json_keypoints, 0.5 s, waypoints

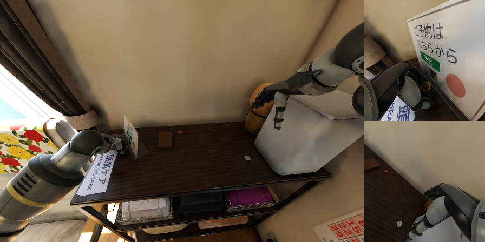R 532 -271 221, 0 0 -100, 100 0 0, 81, tips 13 -10 103, 18 89 104, 3 90 105, -11 90 102, -24 88 86. L 639 203 -3, 10 -25 -96, -94 -34 0, 12, tips 15 -21 90, 15 -56 91, 5 -37 60, -9 -33 54, -18 -33 49. Camera 275 -9 417, 78 -8 -62, -10 -99 0
{"right": {"points": [532.1, -271.3, 340.5, 481.8, -271.2, 220.6, 582.4, -271.3, 220.5], "thumb": [12.5, -10.3, 103.3], "index": [17.8, 89.0, 104.3], "middle": [3.3, 89.6, 105.3], "ring": [-10.6, 89.9, 102.2], "little": [-23.7, 87.8, 85.8]}, "left": {"points": [627.4, 233.1, 113.0, 623.6, 197.3, -2.6, 654.0, 208.1, -2.5], "thumb": [14.7, -21.4, 90.2], "index": [14.5, -55.8, 91.4], "middle": [5.5, -36.6, 60.0], "ring": [-8.5, -33.5, 53.8], "little": [-17.7, -33.1, 48.6]}}

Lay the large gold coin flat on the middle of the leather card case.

{"right": {"points": [532.4, -271.2, 340.7, 482.1, -271.2, 220.7, 582.7, -271.3, 220.7]}, "left": {"points": [627.3, 232.8, 130.5, 625.4, 197.7, 14.9, 651.9, 207.2, 15.0], "thumb": [14.7, -23.5, 89.5], "index": [15.6, -51.8, 90.4], "middle": [5.5, -36.6, 55.8], "ring": [-8.5, -34.4, 50.5], "little": [-18.0, -34.2, 46.0]}}
